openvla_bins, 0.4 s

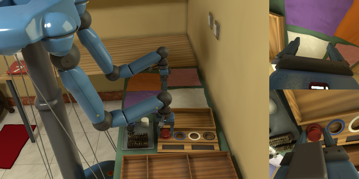R 165 233 1408, 9 84 54, 99 -2 -13, 58. L 186 -33 1677, 9 84 54, -4 -54 84, 94. Base. Camera 1798, -9 -84 -54

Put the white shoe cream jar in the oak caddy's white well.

121 105 118 128 128 128 157 128 128 128 128 128 128 255 128 128 128
